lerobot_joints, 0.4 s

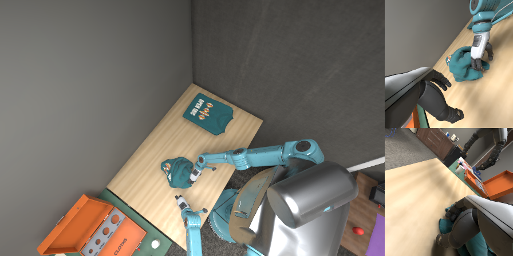R joints 44 -13 -67 3 106 -40 -102, 415 5 25, 0 0 -100, 14 99 0, 46, tips 15 16 124, 21 77 126, 4 78 125. L joints 15 45 -54 110 12 -52 44, 375 190 154, 0 0 -100, -95 31 0, 62, tips 15 -9 125, 21 -85 126, 4 -86 125. Torso joints 510. Base. Camera 279 205 1385, 25 -34 -91, -83 -55 -2
{"right_j1.pos": 43.9, "right_j2.pos": -12.6, "right_j3.pos": -66.5, "right_j4.pos": 3.1, "right_j5.pos": 106.0, "right_j6.pos": -39.5, "right_j7.pos": -102.2, "right_grip.pos": 48, "right_thumb_x.pos": 15.2, "right_thumb_y.pos": 16.2, "right_thumb_z.pos": 124.2, "right_index_x.pos": 21.1, "right_index_y.pos": 77.1, "right_index_z.pos": 125.8, "right_middle_x.pos": 4.3, "right_middle_y.pos": 77.6, "right_middle_z.pos": 125.2, "left_j1.pos": 15.1, "left_j2.pos": 45.4, "left_j3.pos": -53.7, "left_j4.pos": 110.4, "left_j5.pos": 12.1, "left_j6.pos": -52.4, "left_j7.pos": 44.4, "left_grip.pos": 64, "left_thumb_x.pos": 15.2, "left_thumb_y.pos": -8.9, "left_thumb_z.pos": 124.8, "left_index_x.pos": 21.1, "left_index_y.pos": -85.3, "left_index_z.pos": 125.7, "left_middle_x.pos": 4.2, "left_middle_y.pos": -85.7, "left_middle_z.pos": 125.4, "t1.pos": 510.2, "forward.pos": 0.0, "left.pos": 0.0, "turn_left.pos": 0.0}

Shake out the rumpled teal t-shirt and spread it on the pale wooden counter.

{"right_j1.pos": 42.3, "right_j2.pos": -7.6, "right_j3.pos": -73.1, "right_j4.pos": 13.7, "right_j5.pos": 105.8, "right_j6.pos": -37.4, "right_j7.pos": -94.1, "right_grip.pos": 48, "right_thumb_x.pos": 14.9, "right_thumb_y.pos": 16.3, "right_thumb_z.pos": 124.6, "right_index_x.pos": 21.0, "right_index_y.pos": 77.3, "right_index_z.pos": 125.8, "right_middle_x.pos": 4.3, "right_middle_y.pos": 77.0, "right_middle_z.pos": 125.5, "left_j1.pos": 15.0, "left_j2.pos": 45.4, "left_j3.pos": -53.7, "left_j4.pos": 110.3, "left_j5.pos": 12.1, "left_j6.pos": -52.2, "left_j7.pos": 44.4, "left_grip.pos": 64, "left_thumb_x.pos": 15.3, "left_thumb_y.pos": -8.5, "left_thumb_z.pos": 124.8, "left_index_x.pos": 21.1, "left_index_y.pos": -85.5, "left_index_z.pos": 125.7, "left_middle_x.pos": 4.2, "left_middle_y.pos": -85.2, "left_middle_z.pos": 125.3, "t1.pos": 510.6, "forward.pos": -0.1, "left.pos": 0.1, "turn_left.pos": 0.0}
